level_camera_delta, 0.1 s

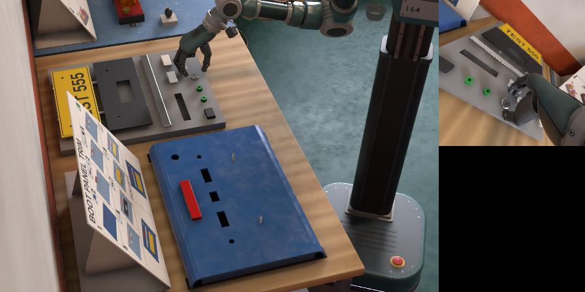R -61 1215 1633, 1 100 0, -96 0 -27, 41, tips 15 19 125, 24 74 125, 6 75 125, -10 41 66, -21 39 60. Base. Camera 1271, 1 68 73, 100 -1 0

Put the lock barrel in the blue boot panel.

R500514500500499500499t500500500i500500500m500500500r500500499l500500500 B500500500
